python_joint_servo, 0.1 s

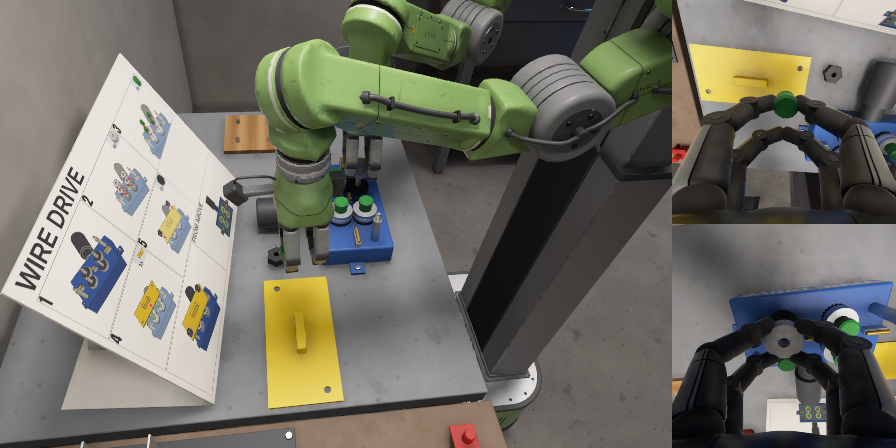R joints -41 -15 41 91 110 159 65, 347 32 94, 0 0 -100, 8 100 0, 19, tips 20 -16 145, 18 18 145, -18 12 144, -18 -13 144. L joints 6 -28 83 52 129 136 -142, 462 238 125, 1 0 -100, 8 -100 0, 13, tips 18 16 146, 18 -13 145, -18 -5 142, -18 4 142. Torso joints 812. Base. Camera 498 650 635, -13 -66 -74, -99 13 6
right.servo_j([-0.709, -0.262, 0.714, 1.586, 1.928, 2.777, 1.143])
right.gripper.move(0.019)
right.move_thumb(0.020, -0.016, 0.145)
right.move_index(0.018, 0.018, 0.145)
right.move_middle(-0.018, 0.012, 0.144)
right.move_ring(-0.018, -0.013, 0.144)
left.servo_j([0.105, -0.493, 1.453, 0.908, 2.256, 2.367, -2.484])
left.gripper.move(0.013)
left.move_thumb(0.018, 0.016, 0.146)
left.move_index(0.018, -0.013, 0.145)
left.move_middle(-0.018, -0.005, 0.142)
left.move_ring(-0.018, 0.004, 0.142)
torso.move(0.812)
base.move(0.000, 0.000, 0.000)

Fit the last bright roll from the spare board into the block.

right.servo_j([-0.710, -0.257, 0.684, 1.587, 1.997, 2.699, 1.213])
right.gripper.move(0.003)
right.move_thumb(0.018, 0.014, 0.128)
right.move_index(0.020, -0.027, 0.115)
right.move_middle(-0.015, -0.025, 0.119)
right.move_ring(-0.015, 0.025, 0.119)
left.servo_j([0.105, -0.494, 1.449, 0.911, 2.259, 2.363, -2.481])
left.gripper.move(0.000)
left.move_thumb(0.018, -0.014, 0.130)
left.move_index(0.017, 0.029, 0.115)
left.move_middle(-0.018, 0.027, 0.119)
left.move_ring(-0.018, -0.028, 0.119)
torso.move(0.813)
